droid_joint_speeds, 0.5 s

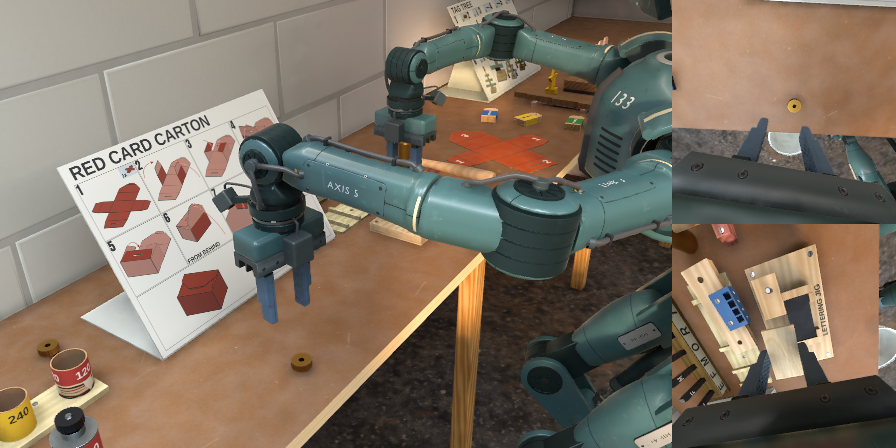R joints 100 25 -94 91 98 -89 -2, 478 -71 100, 2 1 -100, -93 37 -1, 39. L joints 103 57 -97 71 95 -97 -15, 523 430 122, -1 1 -100, -47 -88 0, 44. Torso joints 262. Base. Camera 224 1084 613, 29 -84 -47, -95 -30 -4

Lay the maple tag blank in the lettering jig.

[-0.11, 0.15, -0.06, 0.36, -0.13, 0.12, 0.09, 0.68, -0.11, 0.03, 0.00, 0.14, -0.02, 0.11, 0.82, 0.60, 0.003, 0.000, 0.000, 0.000]
